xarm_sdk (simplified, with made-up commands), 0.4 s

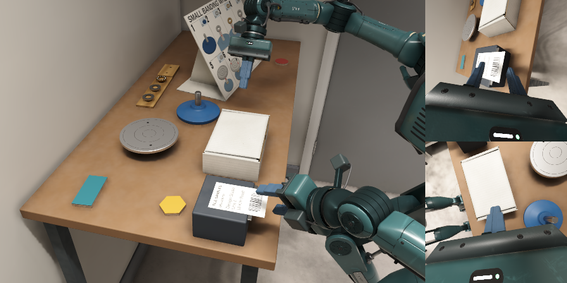R 544 -100 157, 5 52 -85, 100 -8 0, 0. L 422 265 102, 66 -52 -55, -64 0 -76, 48. Base. Camera 421 780 609, 19 -79 -59, -97 -24 1
right.set_servo_cartesian([544.1, -100.0, 157.0, 179.8, -31.4, 85.3])
right.set_gripper_position(0)
left.set_servo_cartesian([421.9, 265.4, 101.6, -125.8, -19.4, -114.7])
left.set_gripper_position(371)
base.move(0.0, 0.0, 0.0)

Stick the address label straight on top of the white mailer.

right.set_servo_cartesian([544.2, -99.9, 156.9, 179.8, -31.4, 85.2])
right.set_gripper_position(2)
left.set_servo_cartesian([442.8, 254.3, 95.1, -125.8, -19.3, -114.7])
left.set_gripper_position(70)
